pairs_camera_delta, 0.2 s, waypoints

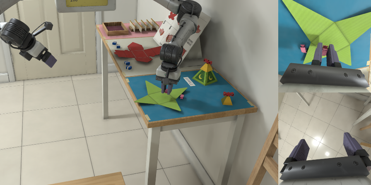R -376 -139 1237, 28 39 87, 78 43 -45, 94. L 121 -12 1383, -5 86 51, -93 -23 30, 15. Camera 739, 4 -86 -51

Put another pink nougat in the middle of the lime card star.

R: position x=+0 y=+0 z=+0 rotation rx=+0.0 ry=-0.4 rz=-0.1 | L: position x=-4 y=-2 z=+1 rotation rx=-0.1 ry=-0.9 rz=-0.6 grip=-2
